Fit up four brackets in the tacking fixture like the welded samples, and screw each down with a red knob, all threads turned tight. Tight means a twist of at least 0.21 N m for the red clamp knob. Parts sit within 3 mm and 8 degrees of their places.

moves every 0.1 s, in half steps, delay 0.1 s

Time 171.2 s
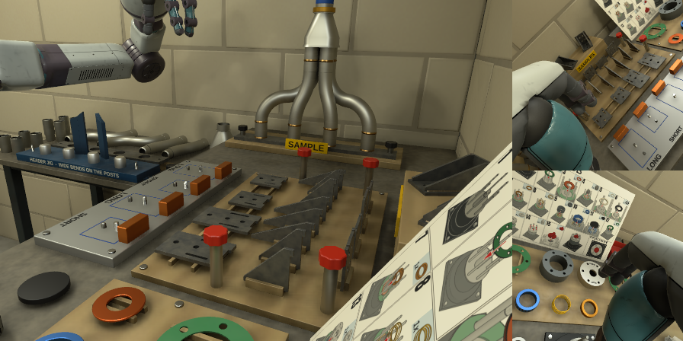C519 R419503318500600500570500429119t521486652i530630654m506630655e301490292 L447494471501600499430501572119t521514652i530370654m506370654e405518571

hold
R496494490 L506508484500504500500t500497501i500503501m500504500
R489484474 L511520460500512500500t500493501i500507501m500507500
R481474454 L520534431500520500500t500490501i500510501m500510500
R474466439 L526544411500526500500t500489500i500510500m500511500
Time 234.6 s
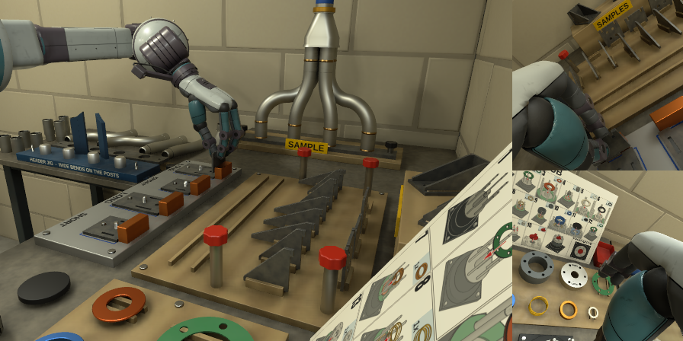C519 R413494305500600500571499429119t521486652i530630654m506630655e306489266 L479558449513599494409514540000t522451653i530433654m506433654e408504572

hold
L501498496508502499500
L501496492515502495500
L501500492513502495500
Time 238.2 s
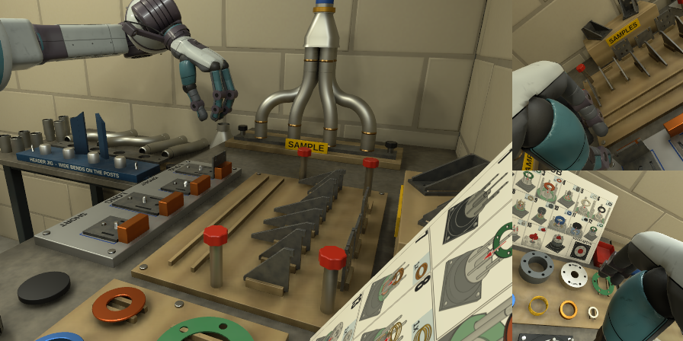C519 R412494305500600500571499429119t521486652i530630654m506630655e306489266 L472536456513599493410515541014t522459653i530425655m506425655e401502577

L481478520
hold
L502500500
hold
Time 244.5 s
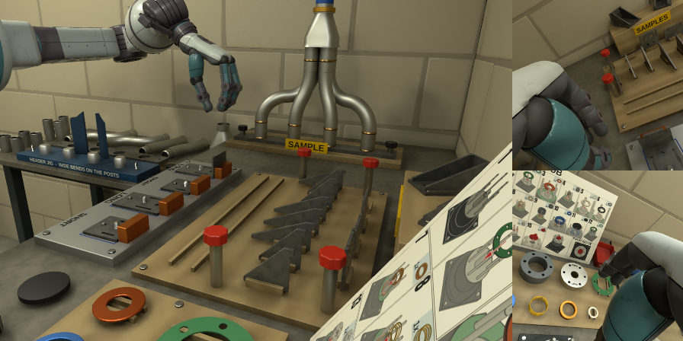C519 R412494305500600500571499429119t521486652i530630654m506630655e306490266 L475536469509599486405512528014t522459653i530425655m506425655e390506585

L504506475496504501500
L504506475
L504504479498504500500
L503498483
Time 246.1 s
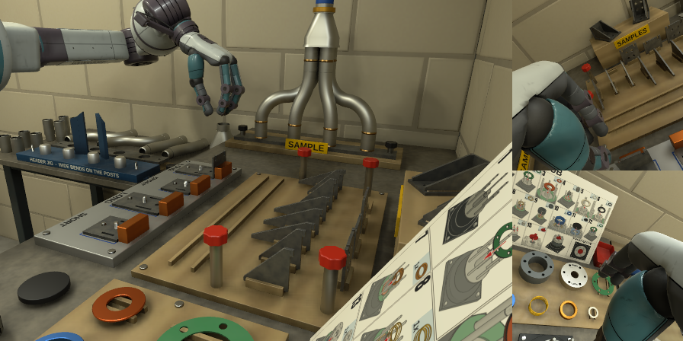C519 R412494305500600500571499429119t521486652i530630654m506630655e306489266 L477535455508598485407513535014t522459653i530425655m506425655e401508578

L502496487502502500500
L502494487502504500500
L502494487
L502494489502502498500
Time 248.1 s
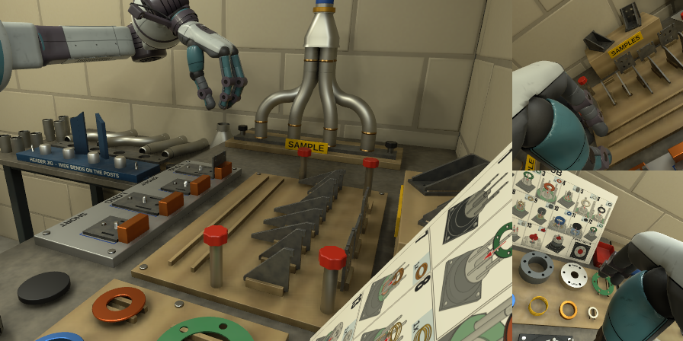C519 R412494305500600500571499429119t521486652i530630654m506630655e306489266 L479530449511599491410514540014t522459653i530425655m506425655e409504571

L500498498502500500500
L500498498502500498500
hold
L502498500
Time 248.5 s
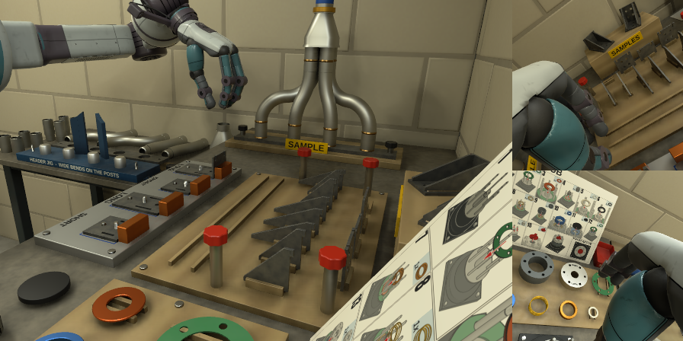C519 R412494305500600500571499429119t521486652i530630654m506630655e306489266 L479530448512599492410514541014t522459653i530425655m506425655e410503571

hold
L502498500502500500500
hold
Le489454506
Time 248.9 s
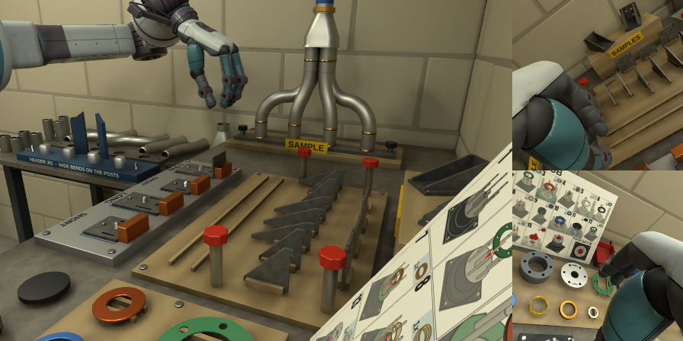C519 R412494305500600500571499429119t521486652i530630654m506630655e306489266 L479530448512599493410514541014t522459653i530425655m506425655e410503570

Le476408511
Le479420508
Le472394505
Le463358499
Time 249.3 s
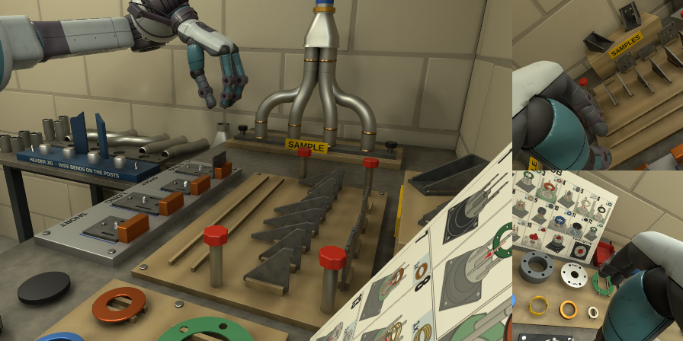C519 R412494305500600500571499429119t521486652i530630654m506630655e306489266 L479530448512599493410514541014t522459653i530425655m506425655e409496571

hold
L502498510
hold
hold
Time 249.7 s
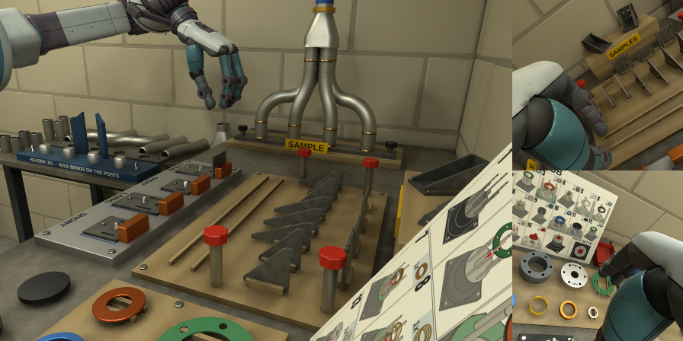C519 R412494305500600500571499429119t521486652i530630654m506630655e306489266 L479530447512599493410514542014t522459653i530425655m506425655e407483570

L514500485
L528506454
L546506429
L551508413500498498500
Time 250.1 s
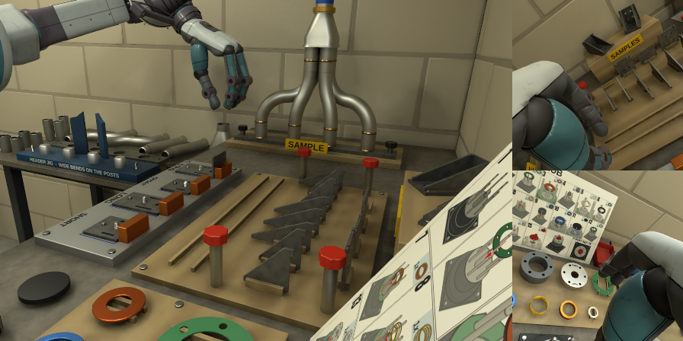C519 R412494305501600499571499429119t521486652i530630654m506630655e306489266 L483530443512599493410514541014t522459653i530425655m506425655e408474566

L554506409
L555504411e558458406
L555504411500498498500e556468404
L555506411499498496500
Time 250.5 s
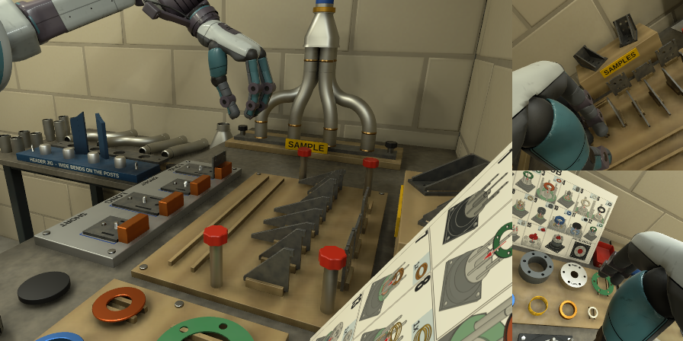C519 R412494305500600500571499429119t521486652i530630654m506630655e306489266 L494531425512599494409514540014t522459653i530425655m506425655e419462548

L554506409
L554504409497498496500
L555504411
L553504413
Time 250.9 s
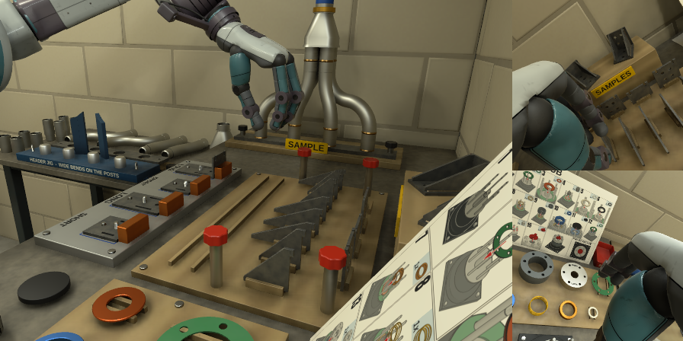C519 R412494305500600499571499429119t521486652i530630654m506630655e306489266 L505532406514599493409515539014t522459653i530425655m506425655e429457528

L545504427500498498500e532504419
L535504445e527518446
L519502472e518522476
Le507512495
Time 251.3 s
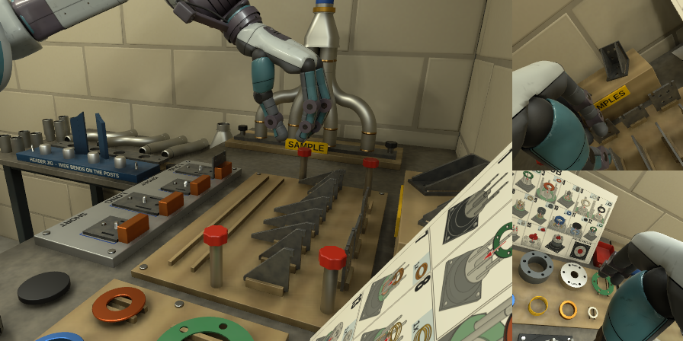C519 R412494305500600500571499429119t521486652i530630654m506630655e306489266 L513533392514599494409515538014t522459653i530425655m506425655e436457511

L500498502
hold
L500500500
R504502501 L503500504 B500500499
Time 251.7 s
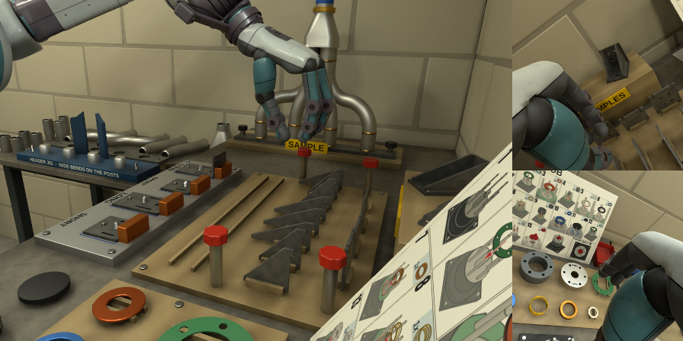C519 R412494305501600500571499429119t521486652i530630654m506630655e306489266 L513533392515599493409516538014t522459653i530425655m506425655e437459510

R509500504500498500500 L504500511500498500500 B499500497
R514500510 L506500519 B499501494
R516498511500496500500 L506500523500496500500 B499501491
R521500514500496500500 L510498529500496500500 B498502489
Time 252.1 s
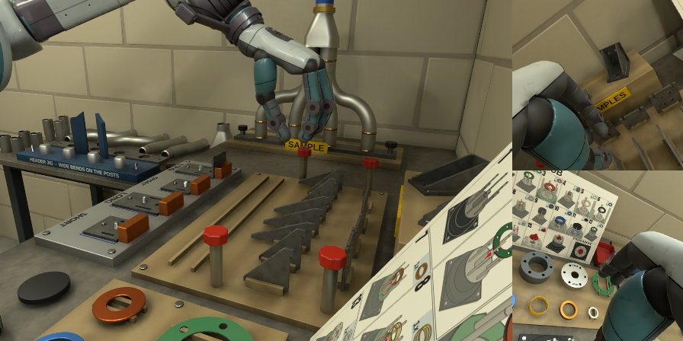C519 R413494305500600500571499429119t521486652i530630654m506630655e306489266 L514533392515599493409516538014t522459653i530425655m506425655e437459511

R528502517500494500500 L513500534500494500500 B498502487
R533502520500494500500 L513500542500494500500 B497502485
R536498525500494500500 L513502548500494500500 B497502483
R539500526500492500500 L514502552500492500500 B497502482
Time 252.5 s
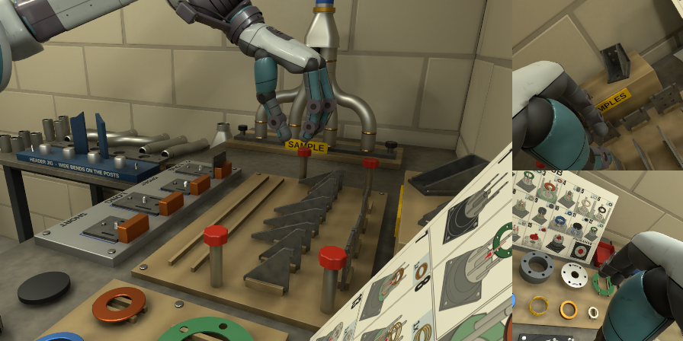C519 R413494305500600500571500430119t521486652i530630654m506630655e305489268 L514533392515599493409516538014t522459653i530425655m506425655e438459511

R542500527500492500500e539492509 L518500555500492500500 B497503480
R547500529500492498500e539492508 L519498559500492500500 B496503478
R548500532499492498500e544490511 L519500563500490500500 B496503477
R547498534500490500500e545492510 L520498567500490500500 B496503476
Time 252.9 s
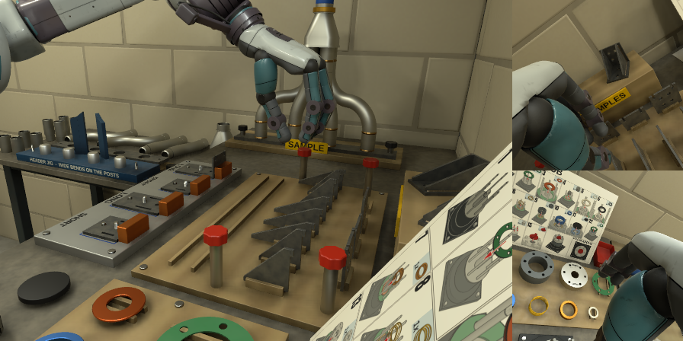C519 R413494305500600500571499429119t521486652i530630654m506630655e303488270 L514533392515599493409516538014t522459653i530425655m506425655e439461512

R550502535500490500500 L519502567502490499500 B496503476
R553500533500490500500 L522502568502490499500e488516548 B495503475
R554502534500490500500 L522500569500490500500 B495503475
R551500535499490498500 L522500571500490500500 B496503474
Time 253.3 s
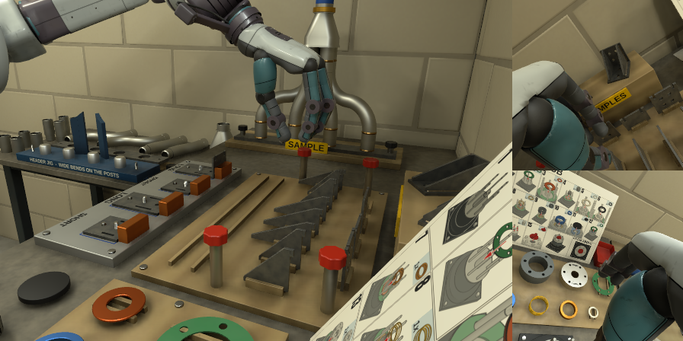C519 R413494305500600500571500430119t521486652i530630654m506630655e300486273 L514533392515599493409516538014t522459653i530425655m506425655e440463513

R550498536499490498500e546490512 L520498569500490500500 B496504475
R550500533500490500500e541490511 L520500565500490500500 B496504475
R551500532500490500500 L519502564500490500500 B496503476
R547500531500490500500 L517502562500490500500 B496503477
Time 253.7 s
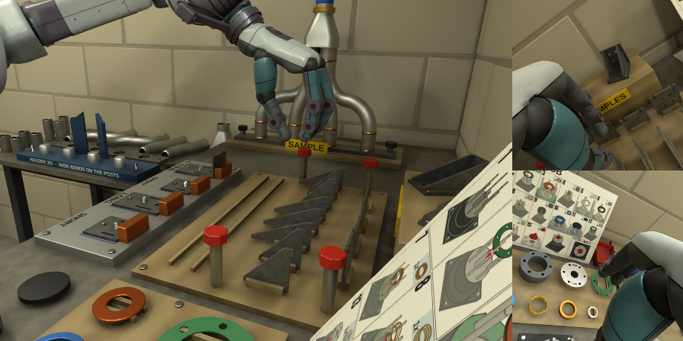C519 R412494305500600499571500429119t521486652i530630654m506630655e297485277 L514533392515599493409517538014t522459653i530425655m506425655e442466514

R544500528501492497500 L518498558502492499500 B496503479
R542500526501492497500 L518500554502492499500 B496502480
R540500525499492498500 L517500550500492500500 B497502482
R534500521500494500500 L514500544501494502500 B497502484
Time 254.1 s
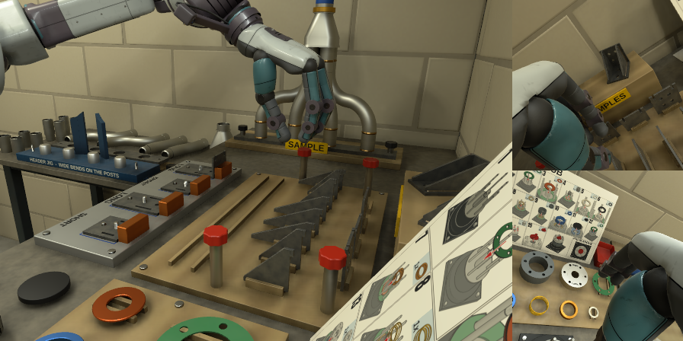C519 R412494305501600500571499430119t521486652i530630654m506630655e295485281 L514533392515599493409517538014t522459653i530425655m506425655e444469515

R529502520500494500500e524494507 L512500539501494502500 B498502485
R526500518e520492507 L511502535e496516525 B498502487
R521498513500496500500 L509500527500496500500 B498501490
R517500509 L506502522 B498501492
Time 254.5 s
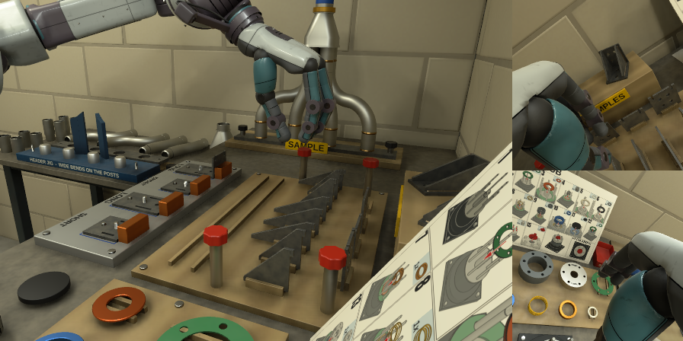C519 R412494305500600500571499429119t521486652i530630654m506630655e293483283 L514533392515599493409516538014t522459653i530425655m506425655e445471515

R511500507 L504500514500498500500 B499501495
B500501497
hold
R502500499
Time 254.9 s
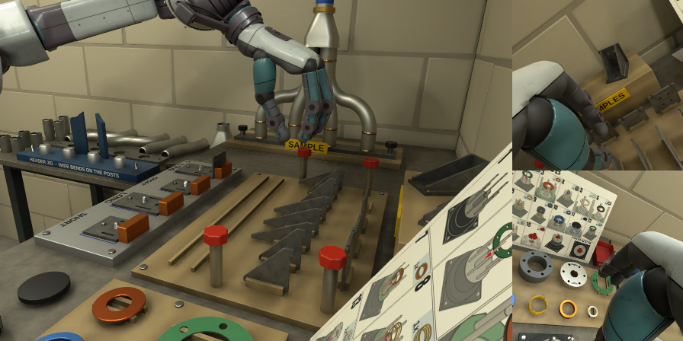C519 R412494305500600500570500429119t521486652i530630654m506630655e293483284 L514533392515599493409516538014t522459653i530425655m506425655e445473516

hold
hold
hold
L510510478
L518522452
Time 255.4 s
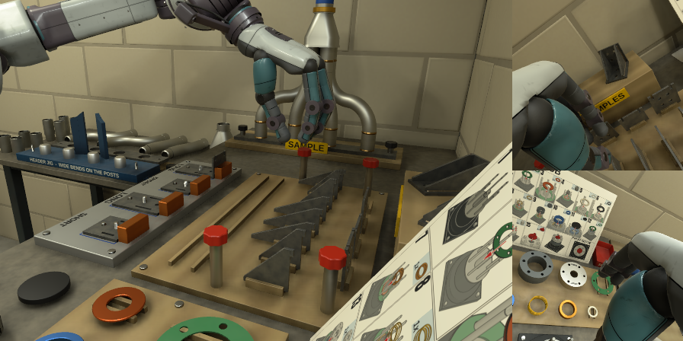C519 R412494305500600500570500429119t521486652i530630654m506630655e293483284 L514533392515599493409516538014t522459653i530425655m506425655e445473516

L527534425
L531540413
L534542407
L534542407
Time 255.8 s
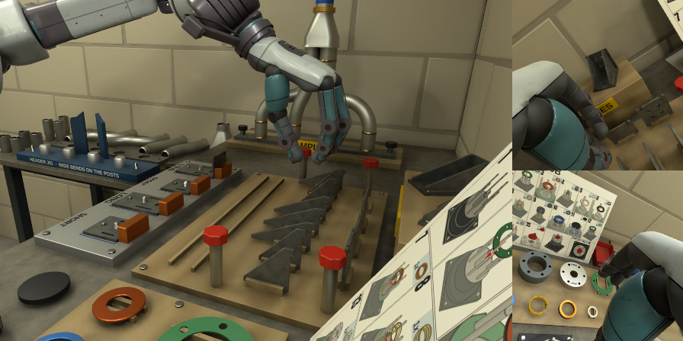C519 R412494305500600500570500429119t521486652i530630654m506630655e293483284 L519539379514599494409515538014t522459653i530425655m506425655e449469501

L535542408
L532542410e516520399
L527550425e512524416
L522556444e509526434
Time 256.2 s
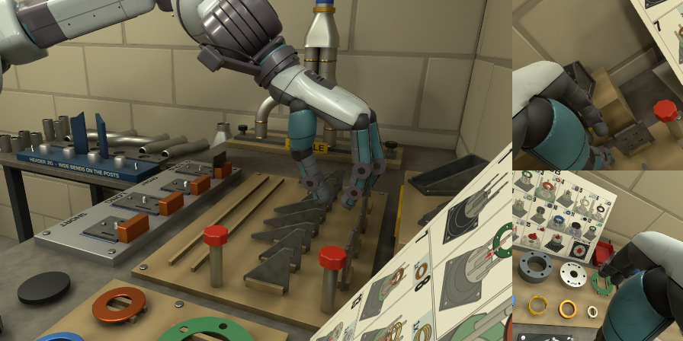C519 R412494305500600500570500429119t521486652i530630654m506630655e293483284 L525547360514599494409515538014t522459653i530425655m506425655e453470479

L513552471e508526463
L505540490e505520485
L501520502
L499506503499502498500
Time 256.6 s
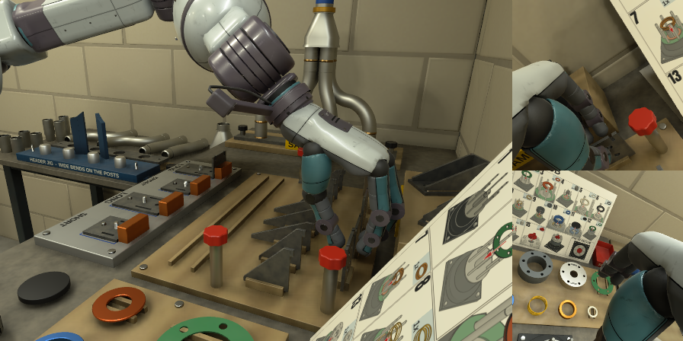C519 R412494305500600500570500429119t521486652i530630654m506630655e293483284 L528558352514599494409515538014t522459653i530425655m506425655e454475469

hold
hold
Lt500498500i499502500m500503500
L500502500t500495500i499505500m500506500
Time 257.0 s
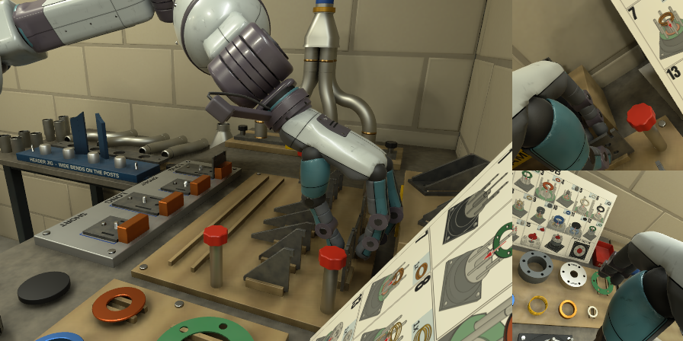C519 R412494305500600500570500429119t521486652i530630654m506630655e293483284 L528559353515599493409516539014t522459653i530425655m506425655e454475470

Li500505500
Lt500495500i500506500m500506500
Lt500496500i500506500m500506500
Lt500498500i500506500m500502500
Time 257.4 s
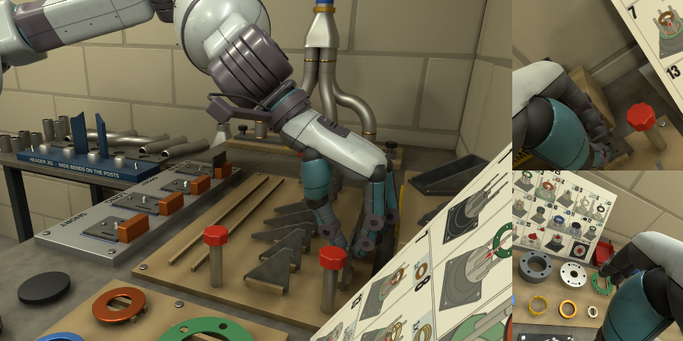C519 R412494305500600500570500429119t521486652i530630654m506630655e293483284 L528559353515599493409516539004t522455653i530430655m506431655e455475470

Lt500492497i500505498m500503498
Lt502482493i500509495m501505496
Lt503475490i499513493m501508495
L500496500t502477491
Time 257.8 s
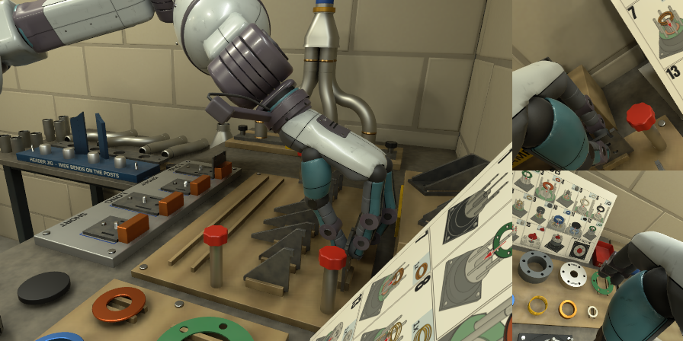C519 R412494305500600500570500429119t521486652i530630654m506630655e293483284 L528559353515599493409516539000t522453653i530433655m506433655e455475470

L500482500i499515494m500509496
L500468500
L499458498
L500458500
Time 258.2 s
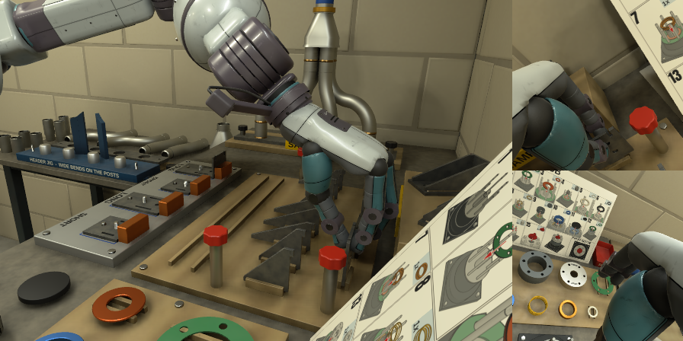C519 R412494305500600500570500429119t521486652i530630654m506630655e293483284 L528556353514599493409516539000t522452653i529433654m505433654e454474470

L500470500
L500488500
hold
hold
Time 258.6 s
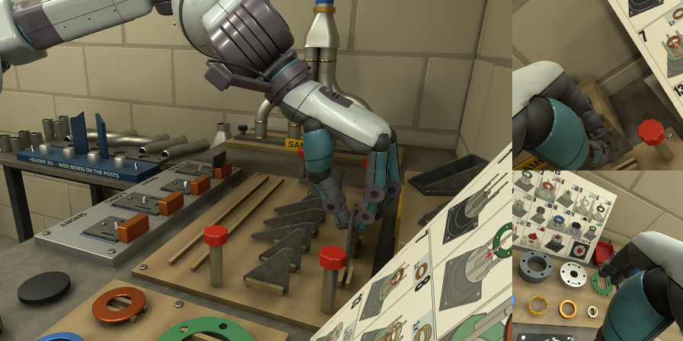C519 R412494305500600500570500429119t521486652i530630654m506630655e293483284 L528550353515599493409516539000t522452653i530433654m505434654e453472471

L494474501
L481448507
L449444517
L419464528
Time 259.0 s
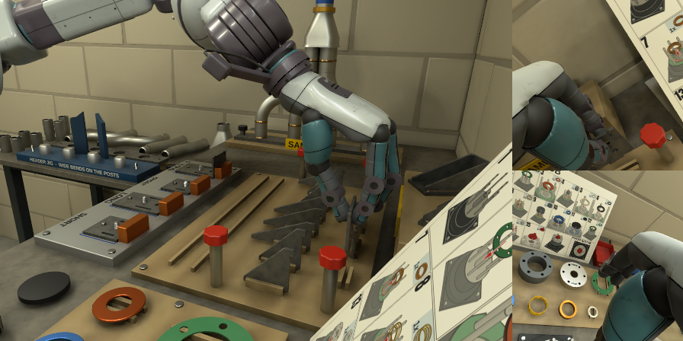C519 R413494305500600500570500429119t521486652i530630654m506630655e293483284 L527546353515599493409516539000t522452653i530433654m505434654e453469472

L401484534501502502500
L396494537e491488559
L394502537e492494556
L394502537e491492550
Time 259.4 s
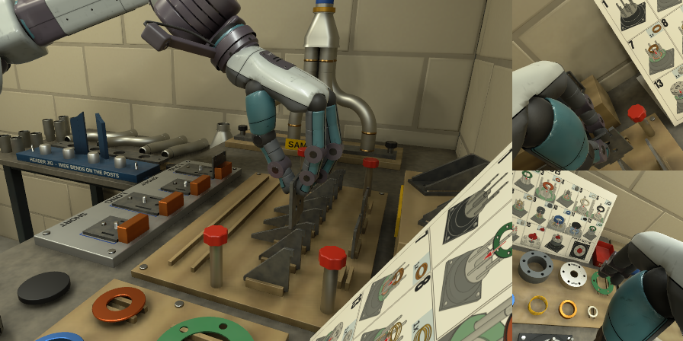C519 R412494305500600500570500429119t521486652i530630654m506630655e293483284 L509541359515599493410516540000t522452653i530433654m505434654e450465484

L392502538504502502500e490494546
L391502536
L392504538
L394502537502502503500
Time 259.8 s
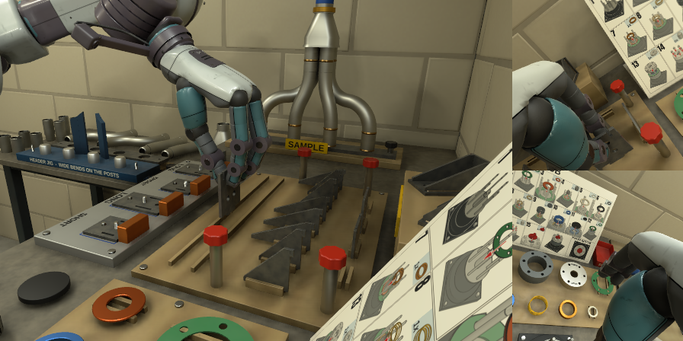C519 R412494305500600500570500429119t521486652i530630654m506630655e293483284 L487541367515599493410516540000t522452653i530433654m505434654e449464494

L392502538
L392502538
L394504537502500503500e493496516
L399514534e497500511
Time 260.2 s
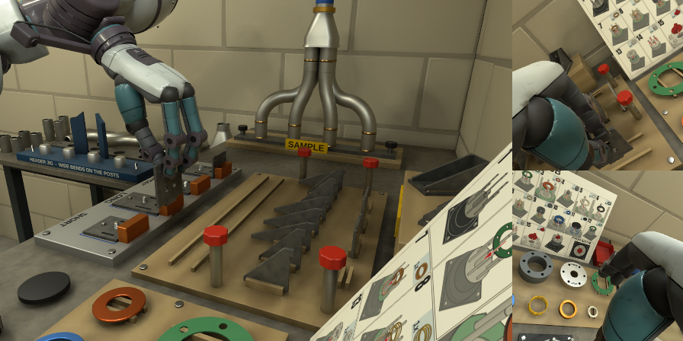C519 R412494305500600500570500429119t521486652i530630654m506630655e293483284 L465541374514599493410515541000t522452653i530433654m505434654e446462501

L422540526504502502500e504508495
L451564516
L482566504
L501552497
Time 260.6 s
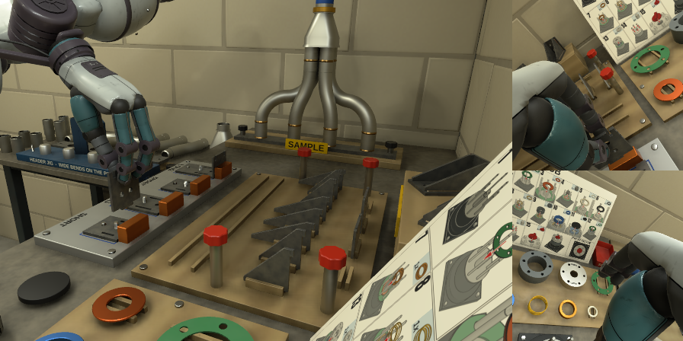C519 R412494305500600500570500429119t521486652i530630654m506630655e293483284 L449548380513599495410514542000t522452653i530433654m505434654e447464501

L508526498
L503508501
hold
hold
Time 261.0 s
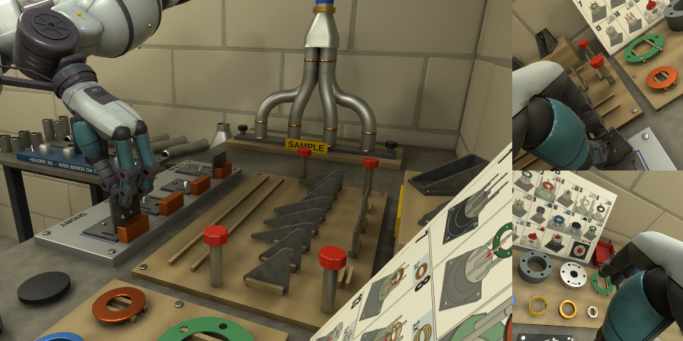C519 R413494305500600500570500429119t521486652i530630654m506630655e293483284 L449555379512599495410513542000t522452653i530433654m505434654e448466499

L500502496509500495500
L499506491514500489500
L498508492511500491500
L498508497
